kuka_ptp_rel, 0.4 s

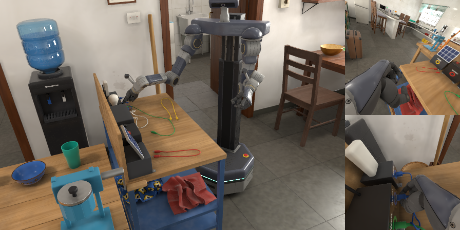R joints 25 42 -25 61 -28 -96 152, 574 -474 59, 56 -43 -71, -76 -60 -24, 0, tips 7 42 122, 16 64 127, 7 45 63, -10 43 56, -22 42 51. L joints 42 -6 -8 127 34 -68 33, 448 271 152, 58 -59 -57, -71 -70 0, 12, tips 17 -28 107, 18 -67 107, 6 -43 74, -10 -40 66, -22 -40 59. Torso joints 564. Base. Camera 1712 815 815, -70 -54 -46, -58 81 -6

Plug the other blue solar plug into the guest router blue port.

R: PTP_REL {A1 -0.06, A2 0.13, A3 0.04, A4 -0.16, A5 0.02, A6 0.03, A7 0.01}
R: SET_thumb({thumb_x 0.9, thumb_y 5.4, thumb_z -4.7})
R: SET_index({index_x 1.9, index_y -5.9, index_z -7.8})
L: PTP_REL {A1 0.02, A2 -0.04, A3 0.04, A4 0.04, A5 0.06, A6 -0.02, A7 -0.05}
L: GRIP(12.8)
